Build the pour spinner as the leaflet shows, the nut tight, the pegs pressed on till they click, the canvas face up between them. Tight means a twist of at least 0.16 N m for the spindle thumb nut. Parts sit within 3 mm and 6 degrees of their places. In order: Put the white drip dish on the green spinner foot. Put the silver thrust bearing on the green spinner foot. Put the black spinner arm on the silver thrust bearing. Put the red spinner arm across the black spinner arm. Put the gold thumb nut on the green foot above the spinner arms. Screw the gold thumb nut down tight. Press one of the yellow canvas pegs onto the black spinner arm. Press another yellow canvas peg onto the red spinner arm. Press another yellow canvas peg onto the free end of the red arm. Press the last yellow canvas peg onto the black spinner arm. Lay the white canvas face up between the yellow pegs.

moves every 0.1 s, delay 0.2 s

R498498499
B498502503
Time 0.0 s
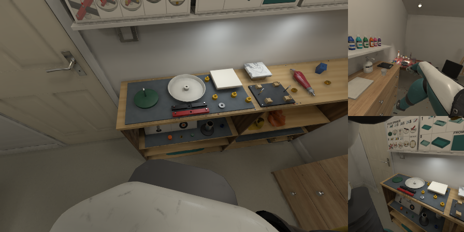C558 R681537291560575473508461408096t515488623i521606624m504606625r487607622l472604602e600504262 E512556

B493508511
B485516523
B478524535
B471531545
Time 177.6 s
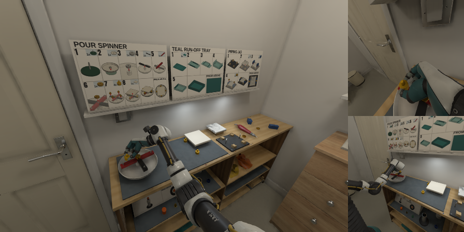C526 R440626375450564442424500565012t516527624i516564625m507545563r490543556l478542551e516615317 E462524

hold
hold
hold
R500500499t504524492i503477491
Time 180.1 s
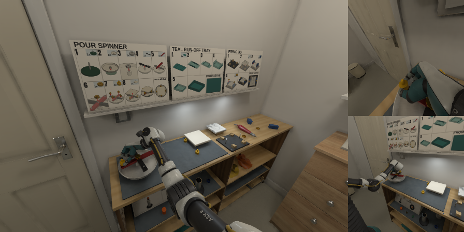C526 R435632374457568441421502561012t518527624i515564626m507545563r490543556l478542551e510613316 E462524

R501508499i504477491
R501509499501500502500
R501510499
R501510499501500501500
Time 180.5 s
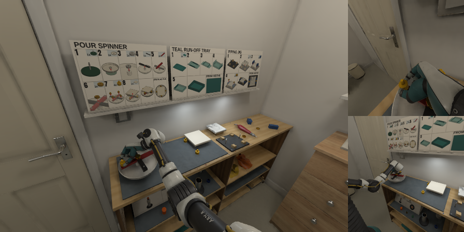C526 R435634374455569443421499561012t518527624i515563625m507545563r490543556l478542551e510615316 E462524

Rt496524492
R501503498500501499500
R500497498498501497500
R500492499496500498500
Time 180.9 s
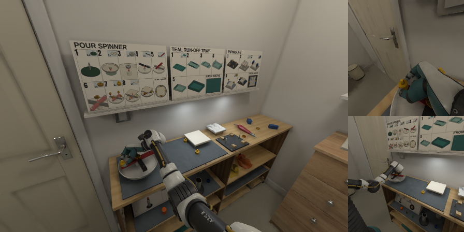C526 R435635374453568444421496561012t519527624i515563625m507545563r490543556l478542551e511615316 E462524

R501488500493500502500
R502488500493500505500
R502491499t500521494i504479493
Rt500513497i503486496
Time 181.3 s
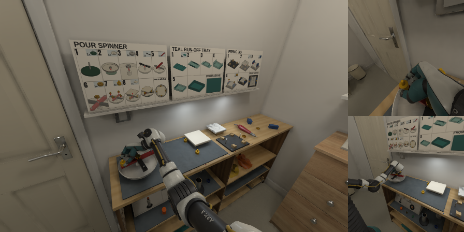C526 R435633374454566440421500561012t515527624i515563625m507545563r490543556l478542551e511614316 E462524

Rt501516496i503483495
Rt502518494i503481493
Rt503521493i503479492
Rt503524492i503477491
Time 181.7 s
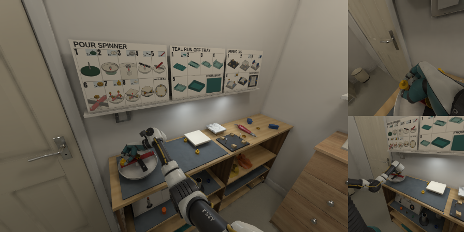C526 R436631374452562438421500561012t513527624i516563626m507545563r490543556l478542551e512614317 E462524

R500498498t503525492i503476490
Rt504524492
hold
hold
hold
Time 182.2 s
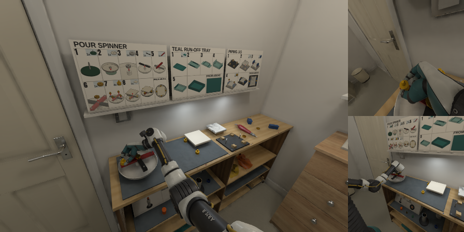C526 R436631373452562438421499561012t513527624i515563625m507545563r490543556l478542551e512614317 E462524

R500498498
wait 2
Rt505523493i504478492
Rt503511497i502489497
Rt500499500i499500500
Rt499498500i499502500
Rt500496500i500504500
Rt501492500i500510500m500499503r500498502l500499502
Rt502492500i500510499m500499504r500499504l500499503
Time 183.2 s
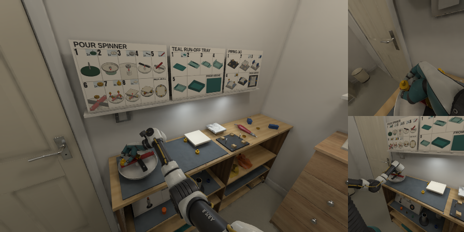C526 R436631373452562438421499561015t512525624i515565626m507545563r490543556l478542551e512614317 E462524

Rt502496500i500506499m500500506r500498507l501498506
Rt501500500i500502500m500500506l500500504
Rm499500506r500500504l500500502
Rm499499505r500500502l500500502
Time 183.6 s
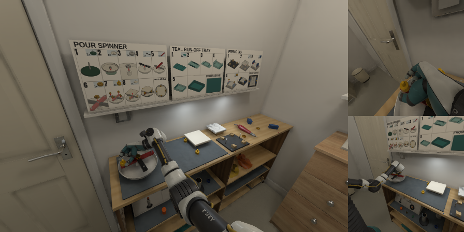C526 R436631374452562438421499561027t514518624i515575625m507544568r490541561l478540555e512614317 E462524

R501496500i500499500r500500502
R503491503m500500502
R506486506r500500502l500500502
R509483508500501500500r500499501
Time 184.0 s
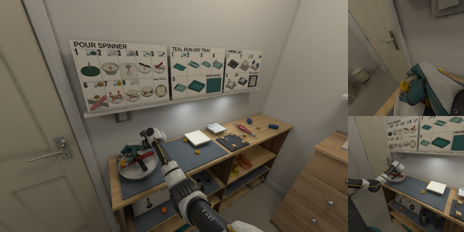C526 R436631374452562438421499561025t515519624i515575626m506543573r490541564l478540558e512614317 E462524

R519484509498507496500r500499501l501500501
R531486507496516492500l501499501
R540490504495524488500
R540492501494527487500
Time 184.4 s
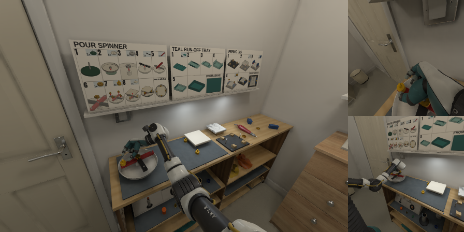C526 R441626378450563440425503566025t515519624i515575626m506544574r490540566l478540559e514612319 E462524

R538493501494527487500
R536496501494527487500
R536498501494527487500
R536500501493528486500
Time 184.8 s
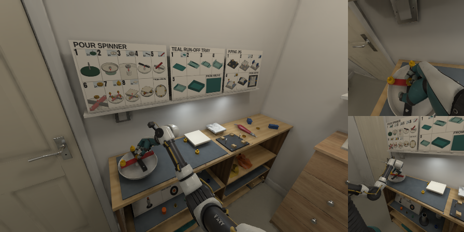C526 R456623380442568454454519587025t515519624i515575625m506544574r490540566l479539560e526620315 E462524

R537502501493528486500
R536505502493527486500
R535508502494525487500
R532512502494523488500
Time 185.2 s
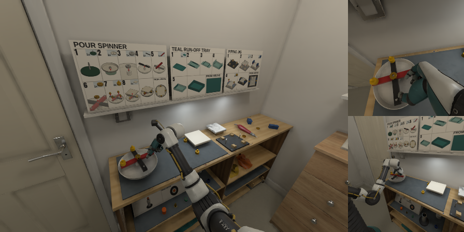C526 R472625381441576472498533595025t515519624i515575625m506544574r490540566l479539560e533624311 E462524

R527514501495519490500
R520514500497513493500
R512510499498507495500
R505505499
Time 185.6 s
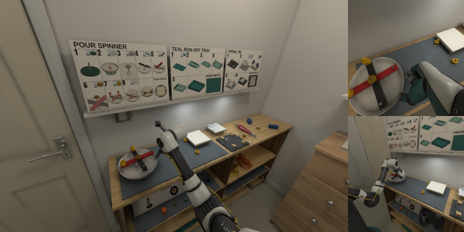C526 R482629383445581482524537590025t515519624i515575625m506544574r490540566l479539560e534626309 E462524

hold
R499499499500500500500
hold
hold
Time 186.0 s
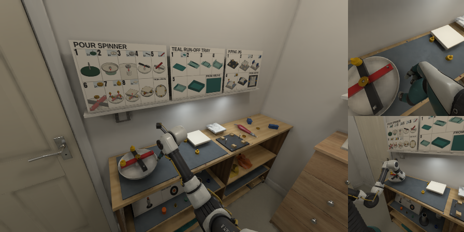C526 R484632383446583483529537588025t515519624i515575625m506544574r490540566l479539560e534627308 E462524

hold
B499498502
B496494505
B493490508
B491486511
B489482514
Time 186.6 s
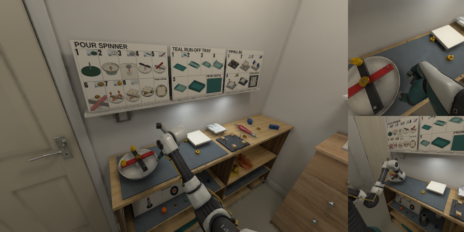C526 R484632383446583483529537588025t515519624i515575625m506544574r490540566l479539560e536627308 E462524

B487479517
B484475520
B482472523
B481469525
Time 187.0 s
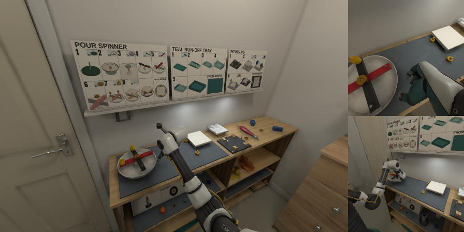C526 R484632383446583483529537588025t515519624i515575625m506544574r490540566l479539560e536627309 E462524

B479466528
B477463530
R500498499 B476462531
B476460532
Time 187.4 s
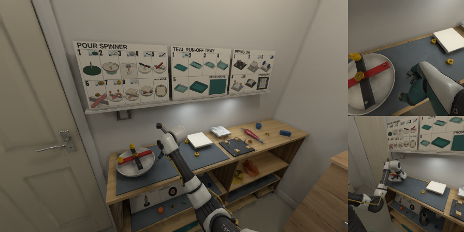C526 R484632383446583483529537588025t515519624i515575625m506544574r490540566l479539560e535627309 E462524

B475459533
B474457535
B474457535
B474456535
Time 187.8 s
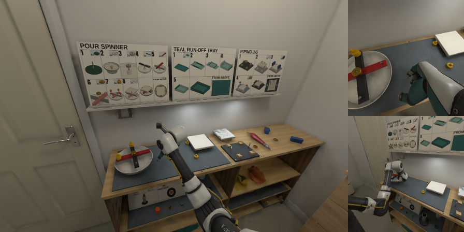C526 R484632383446583483529537588025t515519624i515575625m506544574r490540566l479539560e535627309 E462524

B473457534
B474458534
B475459534
B476460532
